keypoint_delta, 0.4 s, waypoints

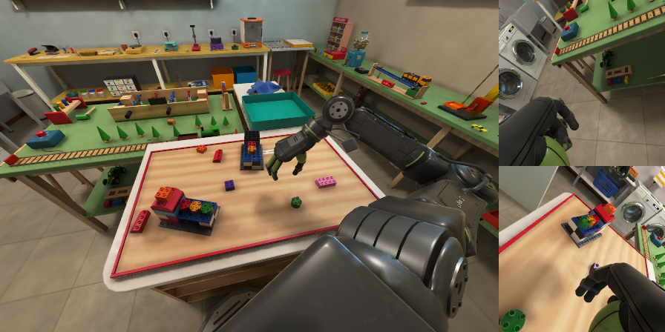R 112 384 350, -1 100 2, -98 -1 -20, 51, tips 15 14 124, 24 80 125, 6 80 126, -10 40 66, -22 40 59. L -612 355 128, 3 100 -3, 71 -4 -71, 33, tips 15 -14 110, 15 -80 111, 6 -44 74, -10 -41 66, -22 -40 59. Base. Head -36 45. Camera 486, 0 71 71, 100 0 0

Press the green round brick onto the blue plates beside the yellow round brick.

R537529449493500506508500486t499499500i500500500m500500500r500500499l500500500 L500500500503499495497500502t500500500i500499500m500500500r500500499l500500500 B500500500
